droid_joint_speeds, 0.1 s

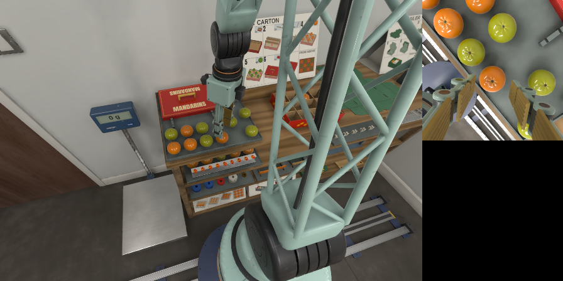R joints 17 16 144 -1 21 -45, 439 -124 98, 0 0 -100, 49 -87 0, 62. Torso joints 78. Camera 44 171 640, 53 -32 -79, -52 -86 0

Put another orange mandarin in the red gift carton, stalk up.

[-0.02, 0.13, 0.06, 0.00, -0.19, 0.02, 0.65, 0.000]
